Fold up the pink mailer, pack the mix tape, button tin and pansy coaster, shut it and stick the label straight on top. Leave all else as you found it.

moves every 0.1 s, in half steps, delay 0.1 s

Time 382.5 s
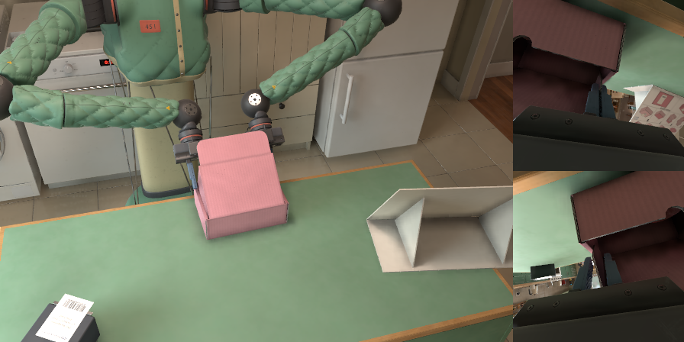C541 R470746517524560424596496527022e341676524 L520746533524561424595504532002e602659637

R495492509
R486472533501500498500
R475452555508498494514e471488506 Le496504493
R460450549527496479500e415492518
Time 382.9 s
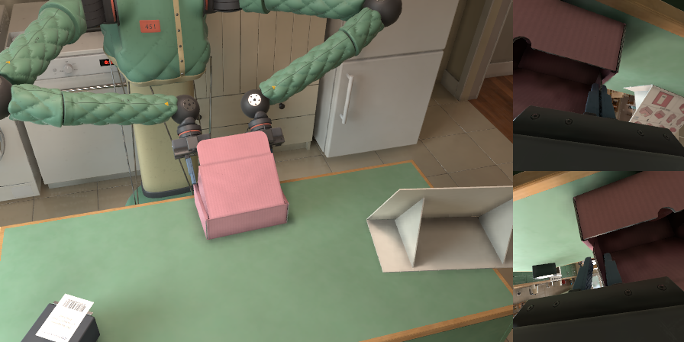C541 R468743521525561425596495527022e340676524 L520746533524560424595503533002e602660637

R450458533546492464500e364496536
R444468514557490456500e336498553
R446474505562488452500e338506566
R454476501563488450500e353510571
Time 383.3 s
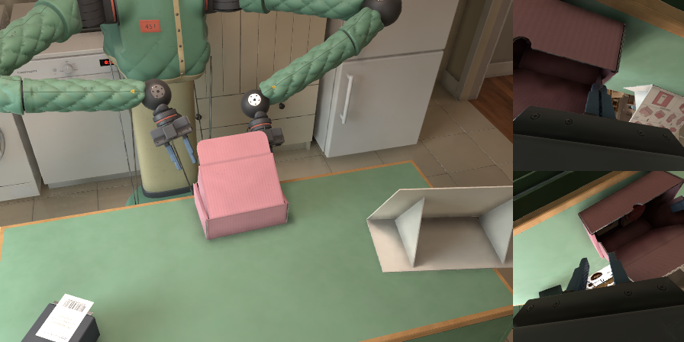C541 R458735527546573450589462525036e315674531 L520746533524560424595503533002e602660637

R465478500562488452500
R475476499558490455500
R490478497553492457500
R506480495547492462500e468552524
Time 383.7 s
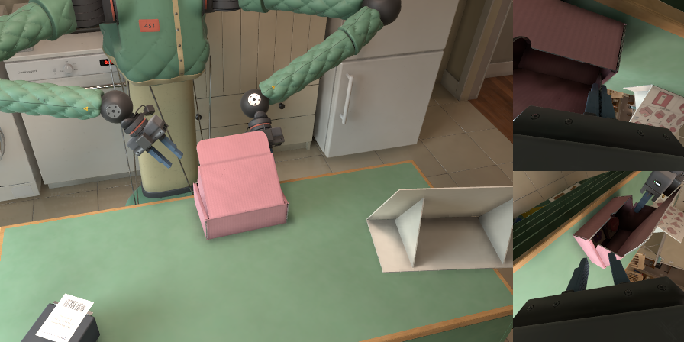C541 R451731527572567486569427506036e289676545 L520746533524561424595503533002e602659637

R512482495544492465500e485578516
R511484497544492465500e496586513
R515482498541492466500
R516484496542494465500
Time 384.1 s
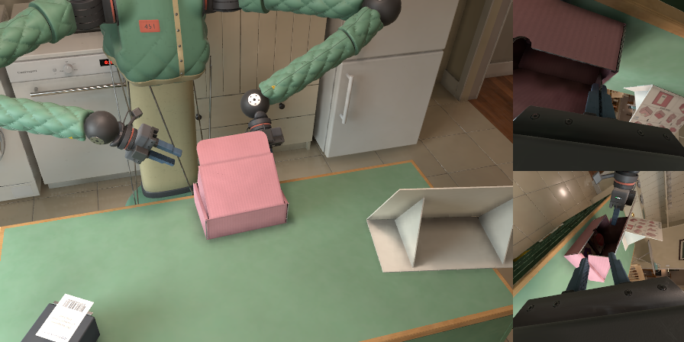C541 R453728526587548510549414483036e283688550 L520746533524560424594503533002e602660637

R515484498542494465500
R519484499544492465500
R523482501544492465500
R529484502539494466500
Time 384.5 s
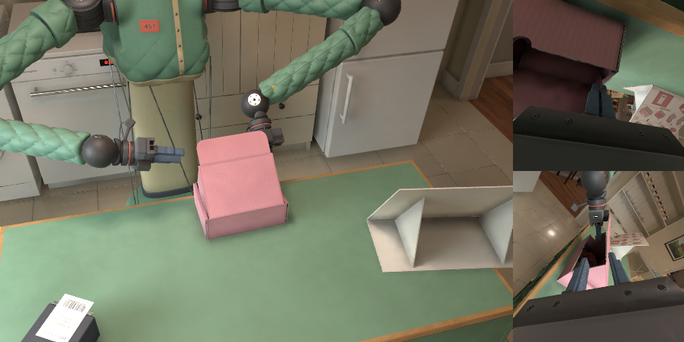C541 R457725526595520525530414458036e285709553 L520746533524561424594503533002e602660637

R539488508531496474500e555606510
R550492515517496484500e562588502
R557494519e566574497
R549498517502500499500e555550491
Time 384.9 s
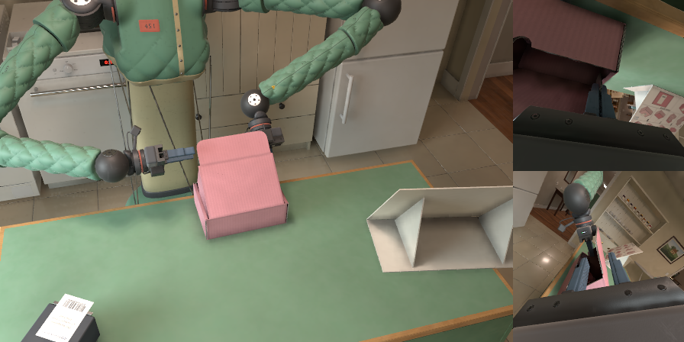C541 R466723527595500530519420443036e294729555 L519746533524560424594503533002e602659637

R528498511e534524491
R507496504500502500464e516508496
Re509504498
hold
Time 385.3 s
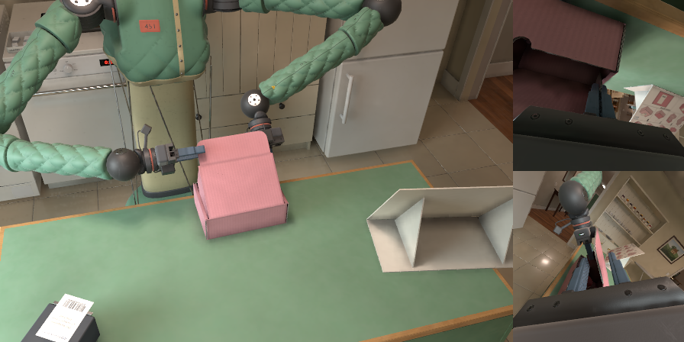C541 R471723529596500530518420442036e300735555 L520746533524560424595503532002e602660637

hold
R499498502
hold
hold
hold
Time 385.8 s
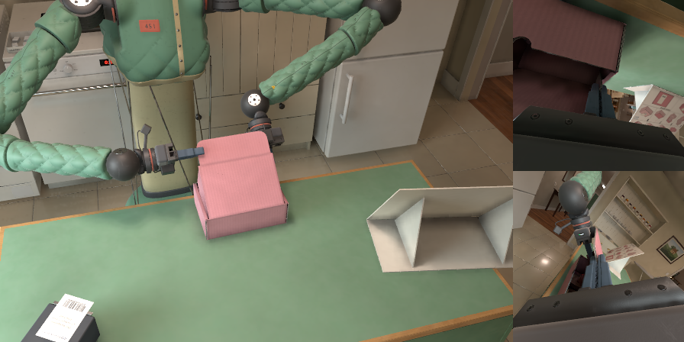C541 R471723529596500529518420442002e300735555 L520746533524560424595503532002e602660637

hold
hold
L502498501
hold
hold
L501500502499500502520
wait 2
L499498502
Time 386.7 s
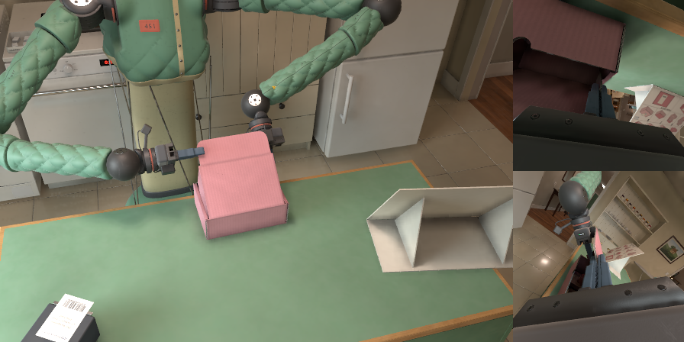C541 R471723529596500529518420442002e300735555 L520746533524560424595503532008e603660637

L499496504500500500540
L497474530502504501540
L495444565506508502540e521470556
L514432573515520500540
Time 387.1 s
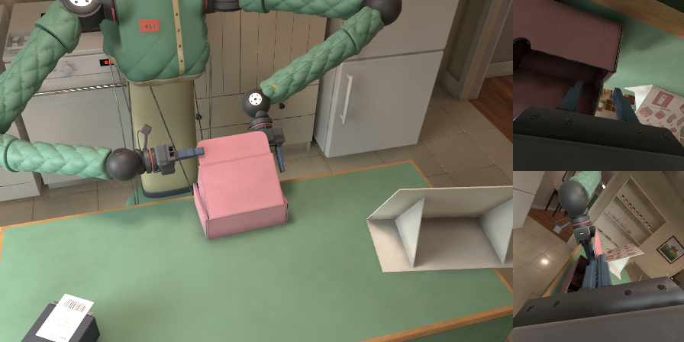C541 R471723529596500530518420442002e300735555 L520745535523561424595503531063e604659640

L542444556525534501540e537466628
L556452542530542503540e534484638
R501498502500498500500 L546454526530544505500
L527456508530544505500
